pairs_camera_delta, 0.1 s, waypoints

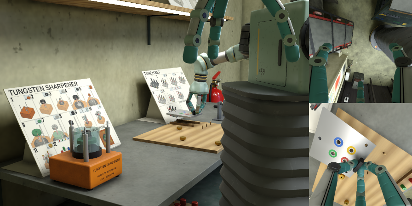R 203 41 1731, -9 97 21, 85 19 -48, 3, tips 0 -15 145, 2 5 145, -7 5 143. L 111 -73 515, 1 99 16, -16 -16 97, 142, tips 0 82 147, 71 -41 147, -71 -41 147. Base. Camera 397, 0 -99 -16

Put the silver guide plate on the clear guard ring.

R: position x=-5 y=-9 z=-12 rotation rx=-0.2 ry=+0.0 rz=-0.6 grip=+36 thumb thumb_x=+0 thumb_y=+33 thumb_z=-23 index index_x=-33 index_y=-23 index_z=-38 middle middle_x=+33 middle_y=-20 middle_z=-34 | L: position x=+1 y=+1 z=-1 rotation rx=+0.1 ry=+0.0 rz=+0.1 | base forward=+0 left=+0 turn_left=+0.0
